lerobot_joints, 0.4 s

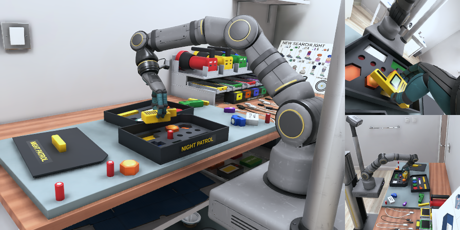R joints 8 41 31 67 3 105 -139, 444 115 101, 0 0 -100, -94 33 0, 39, tips 13 14 104, 17 66 105, 3 66 105. Torso joints 480. Base. Camera -234 694 360, 70 -66 -29, -68 -73 4
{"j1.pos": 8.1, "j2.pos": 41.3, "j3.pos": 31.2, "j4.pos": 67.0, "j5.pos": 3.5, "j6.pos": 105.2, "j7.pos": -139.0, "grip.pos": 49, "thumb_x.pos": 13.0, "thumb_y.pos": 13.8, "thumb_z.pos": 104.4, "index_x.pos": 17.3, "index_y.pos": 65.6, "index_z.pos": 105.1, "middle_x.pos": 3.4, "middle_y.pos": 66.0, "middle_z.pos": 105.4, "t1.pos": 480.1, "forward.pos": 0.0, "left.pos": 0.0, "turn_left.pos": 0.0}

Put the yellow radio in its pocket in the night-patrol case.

{"j1.pos": -1.4, "j2.pos": 47.1, "j3.pos": 33.8, "j4.pos": 63.4, "j5.pos": -5.0, "j6.pos": 107.3, "j7.pos": -146.7, "grip.pos": 31, "thumb_x.pos": 13.7, "thumb_y.pos": 34.3, "thumb_z.pos": 100.5, "index_x.pos": 16.9, "index_y.pos": 51.9, "index_z.pos": 102.4, "middle_x.pos": 3.6, "middle_y.pos": 58.6, "middle_z.pos": 103.9, "t1.pos": 480.2, "forward.pos": 0.1, "left.pos": 0.0, "turn_left.pos": 0.0}
